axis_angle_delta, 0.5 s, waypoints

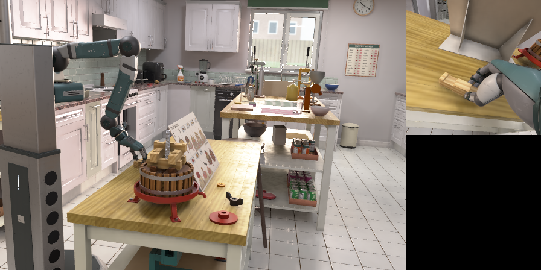R 260 -325 30, 38 0 -92, 0 -100 0, 18, tips 14 30 124, 22 62 125, 5 63 125. Base. Camera -1083 -1403 531, 86 47 -21, 49 -87 4

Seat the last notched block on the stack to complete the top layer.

position: -0.4 -0.4 4.3; rotation: -0.38 -0.17 -0.91 0.9; gripper: 0.3; thumb: 0.5 2.0 -0.6; index: -0.2 -1.4 -0.5; middle: 0.0 -0.8 -0.3
base: 0.0 0.0 0.0
